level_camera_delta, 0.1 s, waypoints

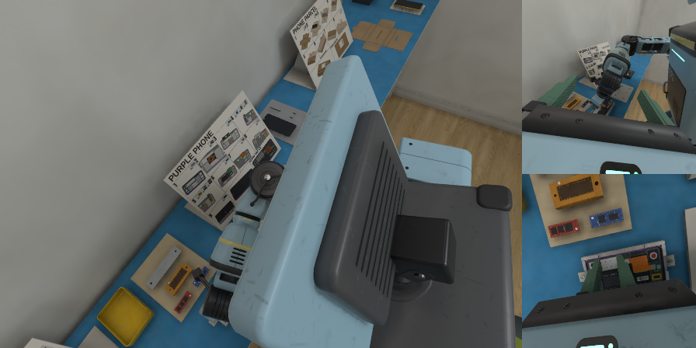R -223 860 75, -30 94 19, 53 0 85, 27. L -186 571 -138, 8 16 98, 98 16 -11, 110. Base. Camera 1760, -9 87 49, 100 10 0

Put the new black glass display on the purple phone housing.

R500488501499500499540 L501499500500500500500 B500500500
